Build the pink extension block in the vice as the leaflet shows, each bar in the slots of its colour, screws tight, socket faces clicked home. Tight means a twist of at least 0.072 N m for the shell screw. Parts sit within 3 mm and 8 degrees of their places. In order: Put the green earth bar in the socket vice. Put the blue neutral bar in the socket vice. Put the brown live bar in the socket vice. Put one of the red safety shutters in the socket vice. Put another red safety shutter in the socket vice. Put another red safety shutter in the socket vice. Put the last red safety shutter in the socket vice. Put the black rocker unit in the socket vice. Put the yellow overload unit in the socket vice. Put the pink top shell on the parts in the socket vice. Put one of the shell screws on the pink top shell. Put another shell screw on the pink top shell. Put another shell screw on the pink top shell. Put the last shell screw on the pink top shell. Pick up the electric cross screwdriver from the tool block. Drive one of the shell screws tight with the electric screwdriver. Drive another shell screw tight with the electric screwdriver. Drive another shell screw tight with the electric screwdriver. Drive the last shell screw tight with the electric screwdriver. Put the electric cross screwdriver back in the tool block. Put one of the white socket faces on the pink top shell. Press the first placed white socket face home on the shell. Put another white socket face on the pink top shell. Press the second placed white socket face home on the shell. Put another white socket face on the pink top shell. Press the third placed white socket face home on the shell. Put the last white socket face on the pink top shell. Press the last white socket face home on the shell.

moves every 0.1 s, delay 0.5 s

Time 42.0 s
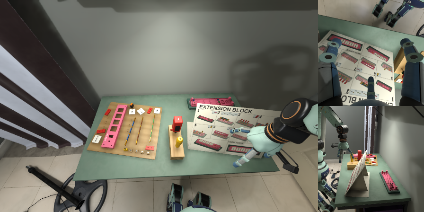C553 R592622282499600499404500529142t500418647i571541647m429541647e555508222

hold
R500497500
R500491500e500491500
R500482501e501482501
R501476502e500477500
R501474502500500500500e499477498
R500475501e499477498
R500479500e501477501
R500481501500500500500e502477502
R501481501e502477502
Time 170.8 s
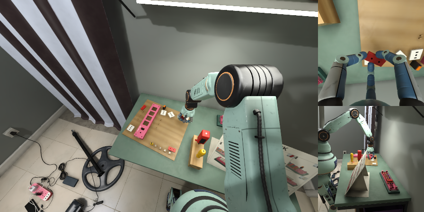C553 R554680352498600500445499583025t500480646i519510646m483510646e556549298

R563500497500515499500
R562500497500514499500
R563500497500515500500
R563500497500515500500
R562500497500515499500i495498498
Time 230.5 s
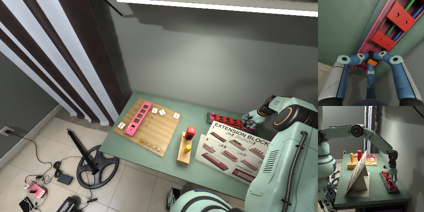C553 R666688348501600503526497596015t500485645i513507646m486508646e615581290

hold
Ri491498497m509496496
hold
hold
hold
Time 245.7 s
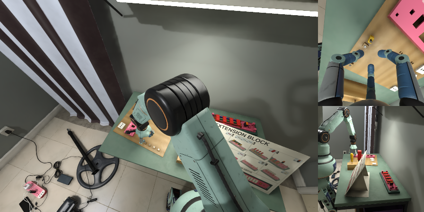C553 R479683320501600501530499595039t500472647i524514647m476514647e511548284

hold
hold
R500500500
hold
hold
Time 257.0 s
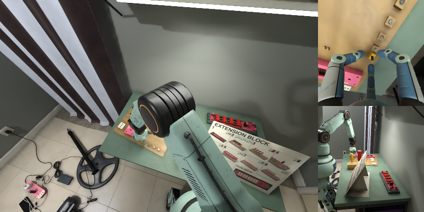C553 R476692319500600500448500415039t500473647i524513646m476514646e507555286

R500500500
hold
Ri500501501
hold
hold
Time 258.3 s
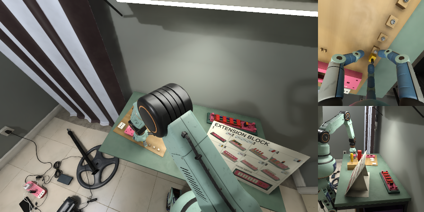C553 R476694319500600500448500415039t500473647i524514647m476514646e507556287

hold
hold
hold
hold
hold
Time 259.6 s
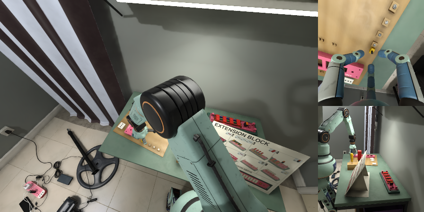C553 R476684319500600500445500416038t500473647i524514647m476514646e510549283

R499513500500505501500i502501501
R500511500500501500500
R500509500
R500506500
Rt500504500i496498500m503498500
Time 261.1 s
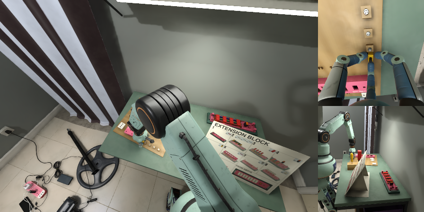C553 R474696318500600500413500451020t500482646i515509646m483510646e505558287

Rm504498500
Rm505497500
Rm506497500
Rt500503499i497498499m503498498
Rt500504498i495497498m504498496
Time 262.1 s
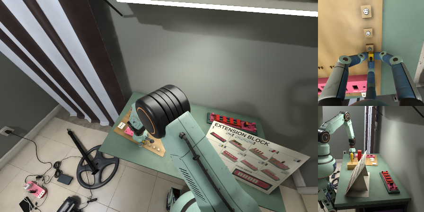C553 R474696318500600500413500451012t500484647i513508646m491506648e505558287

Rm504498498
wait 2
R497500502
R493499504
R490499505
R490500505
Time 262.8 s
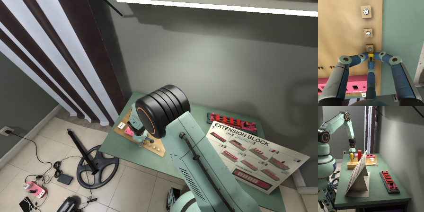C553 R474696318500600500413500451010t500486646i512507646m491505646e505558287

R491500506
R493499505
hold
Ri495498498m503498499
hold
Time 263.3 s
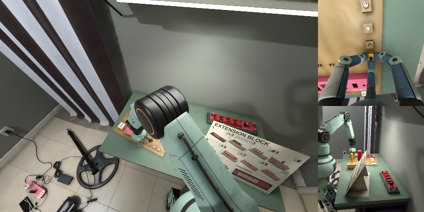C553 R472695320500600500413500451010t500486646i512507646m491506646e504559287

hold
hold
hold
hold
R500501500
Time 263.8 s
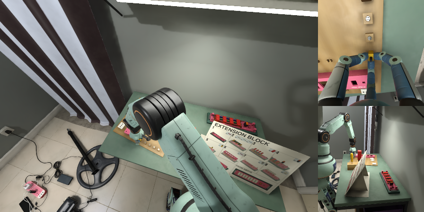C553 R469695321500600500413500451010t500486646i512507646m491506646e503560287

R500502500
R500502500
Ri497497498m503499498
Rt500501500i499499500m501500500
Rt500499500i501501500m499501500
Rt500497500i503502500m497502500
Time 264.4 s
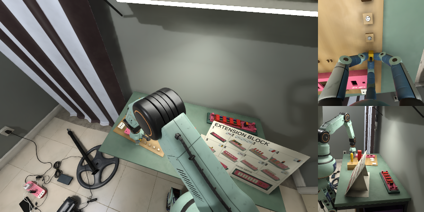C553 R469695321500600500413500451010t500486646i511508646m490505647e503560287

Rt500494500i505503500m495502500
Rt500486500i512506500m486508500
Rt500490500i510505500m488507500
Ri507503500
hold
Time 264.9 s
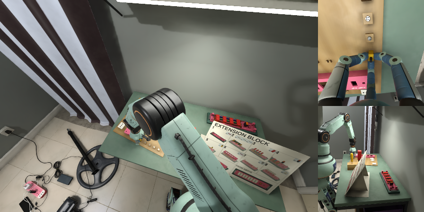C553 R469696321500600500413500451012t500485646i512508646m490506647e503561287

hold
hold
R500500500500495500500
R501500501500489500500
R502499501500481500500
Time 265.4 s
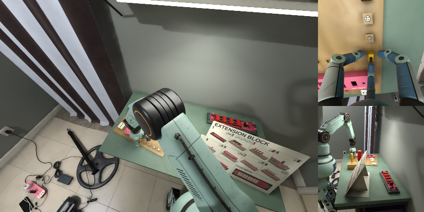C553 R469696321500600500413500451037t500473646i523514646m477513647e503561287

R502499501500475500500
R502499501500474500500
R502500501500478500500
R502500501501484500500
R501500500501490500500
hold
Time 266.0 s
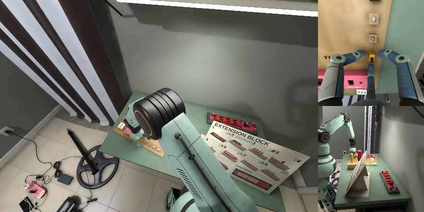C553 R469696322500600500422500438038t500473646i523514646m476514647e503561287

hold
hold
hold
hold
hold
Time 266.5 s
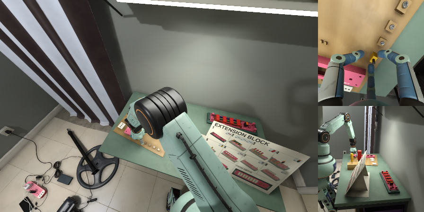C553 R470696322500600501449500414038t500473646i523514646m476514647e504560287

hold
R501500500
R501500499499501500500t500504500i497498500m505497500
R501500499
R500500500500501500500t500504500i497498500
Rt500504500i496498500m505497499
R500500500t500504500i496498500m505497499
Rt500504500i496498500m505497500
Rt500504500i496498500m504498500
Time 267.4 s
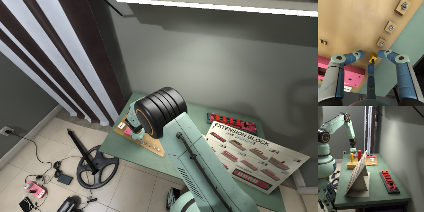C553 R470695322500600500448500414035t500475646i522513646m478513647e504560287

Rt500504500i501500500m499501500
Rt500504500
Rt500504501
Rt500504500
Rt500505500
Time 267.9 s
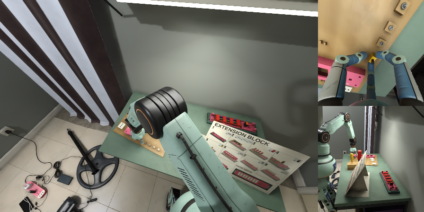C553 R470696322500600500448500415023t500481646i518511647m484509647e504560287

Rt500506500
Rt500505500
Rt500505500
Rt500502499i498499499m502499499
Rt500504498i493496498m506496498
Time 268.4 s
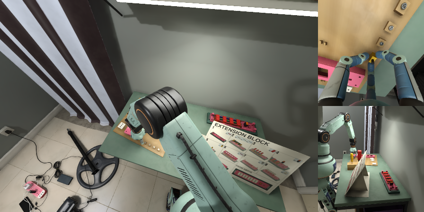C553 R470696322500600500448500415020t500487647i519511647m483510646e504560287

Rt500503500i496498500m504498500
Rt500501500i499500500m501500500
Rt500503498i496498498m504498498
Rt500504497i494497497m506497497
Rt500506498i493496497m507496497
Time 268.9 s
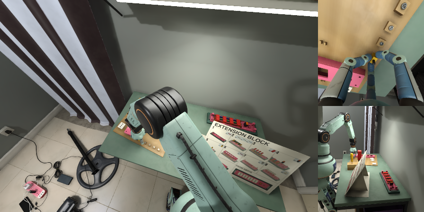C553 R470696322500600500448500415015t500493646i518510646m483510646e504560287

Rt500505498
hold
Rm507497497
R500499500i493497497
R500493500
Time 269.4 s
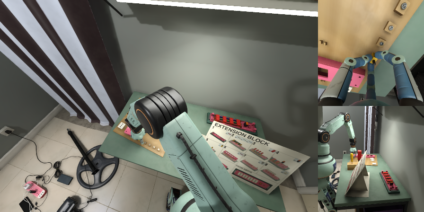C553 R470696322500600500448500415012t500495646i517509646m484509646e504560287

R501485500
R506477502500501500500
R514475505500503500500
R530482511500506500500
R545492517500508500500
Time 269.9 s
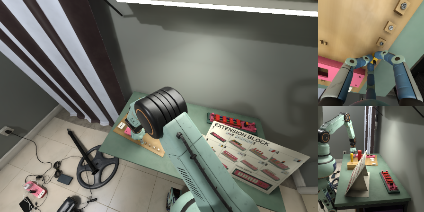C553 R470695322500600500448500415010t500496646i517509646m485508646e504560287

R554497520499509500500
R557498521500510500500t500503499i493498497m508498497
R558497521500511500500
R558497521500511500500
R559497521500511500500
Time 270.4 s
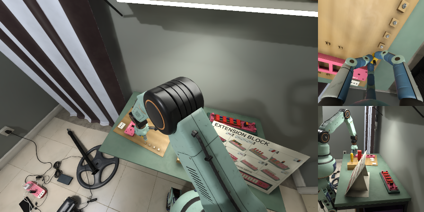C553 R480685325499600500442500418010t500496646i517509646m485508646e511551286

R558498521500511499500
R557498521500510499500
R559498520500511500500
R559498517500511500500
R560498516500511500500
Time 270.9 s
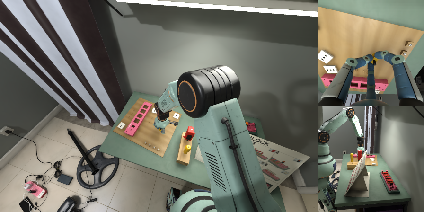C553 R511683337498600500428499431010t500497646i517509646m485508646e529548293

R560498515500511499500
R560498512500511499500
R561498510500511500500
R561498509500511500500t500502499i492498497m509498496
R560499507500510500500
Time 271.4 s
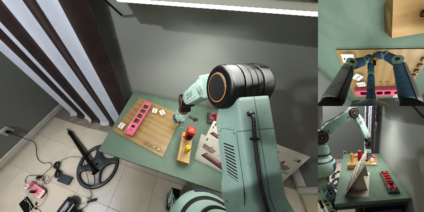C553 R542682347497600500415498447010t500497646i517509646m485508646e548548297

R561499504500511500500
R562499502500511500500m508498497
R562499500500511499500
R560500498500511499500
R560499496500511500500
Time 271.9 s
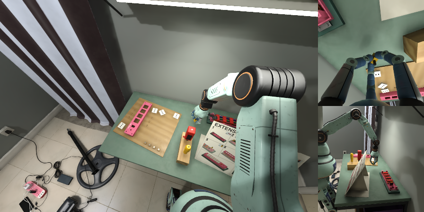C553 R575681353497600500406497466010t500497646i517509646m485509646e567551298

R561500494500511500500t500501499
R561500493499510500500
R561500493499510500500
R561500493500511500500
R560500492500511499500
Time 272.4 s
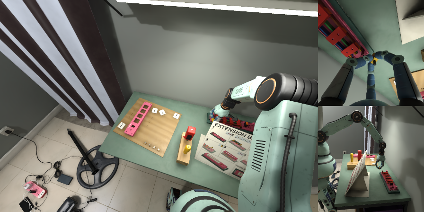C553 R609681353496600501401497486010t500497646i517509646m485509646e585556297

R560500492500510499500
R558500493500510500500
R556500493500510500500
R548501494500508500500
R537502496500506500500
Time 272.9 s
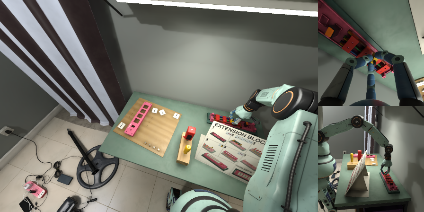C553 R642681350495600501400495506011t500496646i517509646m485509646e603565293

R525508497500505499500i492499497
R514514498500503499500
R505515500
R501512500
R500506500
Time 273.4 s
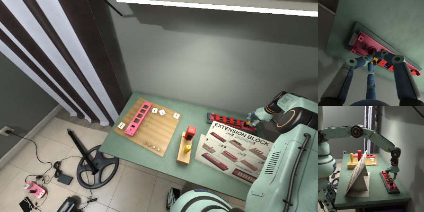C553 R671681346495600501403495523011t500496646i517509646m485509646e617583288

R500502500
hold
hold
hold
hold
